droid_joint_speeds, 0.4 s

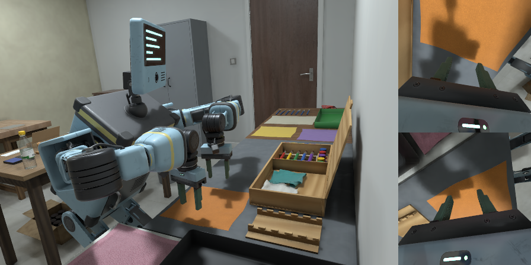R joints 138 35 -96 124 -80 86 13, 407 -114 63, -1 0 -100, -97 25 1, 56. L joints 135 34 -92 123 -82 88 8, 413 106 66, 1 0 -100, -99 -15 -1, 56. Torso joints 273. Base. Camera 821 -790 495, -45 86 -25, 89 45 -9

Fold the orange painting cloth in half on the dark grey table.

[-0.02, -0.02, -0.02, 0.00, -0.03, -0.02, 0.02, 0.49, -0.02, -0.03, -0.02, 0.03, -0.03, -0.03, 0.20, 0.49, 0.001, 0.000, 0.000, 0.000]
